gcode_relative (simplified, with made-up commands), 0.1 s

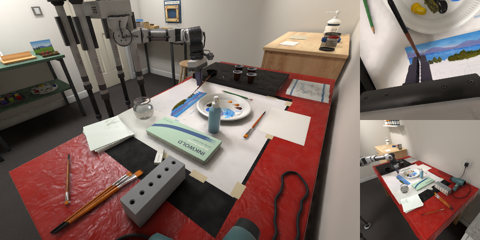R 764 55 70, 15 0 -99, 8 -100 2, 5. Base. Camera 1239 -641 417, -55 61 -56, 76 64 -4

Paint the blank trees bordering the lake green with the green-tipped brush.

G91 G1 X-4.1 Y0.5 Z3.2 A0.0 B0.0 C0.0 S0.0
